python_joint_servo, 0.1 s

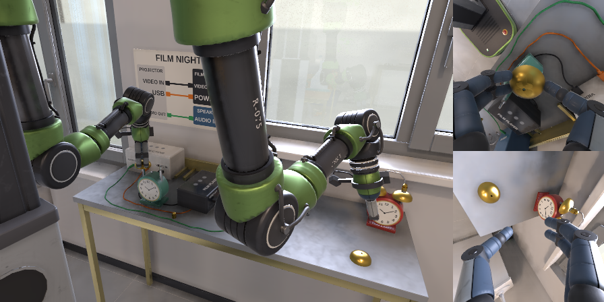R joints 13 8 100 -22 -106 -28, 574 -380 170, 59 -19 -79, 79 32 52, 52, tips 0 -35 146, 12 34 147, -12 34 147. L joints 13 -4 111 -18 -83 -147, 440 327 134, -13 -11 -98, 65 74 -17, 44, tips 0 30 129, 12 -31 131, -12 -31 131. Torso joints 696. Base. Camera -186 -409 578, 78 49 -38, 54 -84 2
right.servo_j([0.223, 0.144, 1.745, -0.377, -1.849, -0.482])
right.gripper.move(0.052)
right.move_thumb(0.000, -0.035, 0.146)
right.move_index(0.012, 0.034, 0.147)
right.move_middle(-0.012, 0.034, 0.147)
left.servo_j([0.228, -0.066, 1.937, -0.314, -1.447, -2.558])
left.gripper.move(0.044)
left.move_thumb(0.000, 0.030, 0.129)
left.move_index(0.012, -0.031, 0.131)
left.move_middle(-0.012, -0.031, 0.131)
torso.move(0.696)
base.move(0.000, 0.000, 0.000)

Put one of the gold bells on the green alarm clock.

left.servo_j([0.233, -0.070, 1.939, -0.302, -1.442, -2.558])
left.gripper.move(0.030)
left.move_thumb(0.000, 0.022, 0.126)
left.move_index(0.012, -0.024, 0.129)
left.move_middle(-0.012, -0.025, 0.130)
